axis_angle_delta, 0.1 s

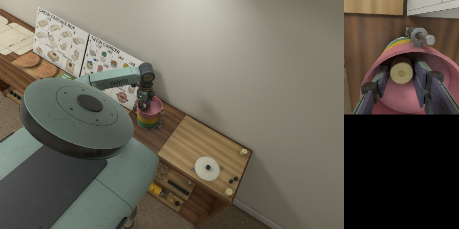R 576 124 130, 0 0 -100, 100 5 0, 38. Base. Camera -34 -275 1037, 57 21 -79, 52 -84 15

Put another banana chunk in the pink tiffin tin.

position: 0.0 0.0 1.5; rotation: -0.07 -1.00 -0.07 0.1
base: 0.0 0.0 0.0
